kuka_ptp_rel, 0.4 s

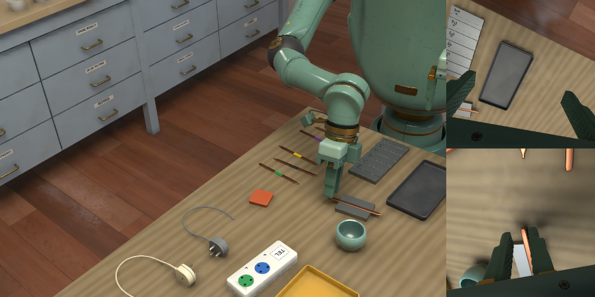R joints 75 6 -63 71 81 -113 2, 618 -26 833, 26 0 -97, -97 3 -26, 21. L joints 112 45 -90 120 -117 113 -141, 431 169 976, 0 0 -100, 0 100 0, 110. Torso joints 245. Camera 1465 270 1607, -67 -45 -59, -51 86 -7

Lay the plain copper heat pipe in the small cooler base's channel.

R: PTP_REL {A1 4.02, A2 3.01, A3 1.86, A4 5.15, A5 8.22, A6 -8.18, A7 5.01}
R: GRIP(49.7)
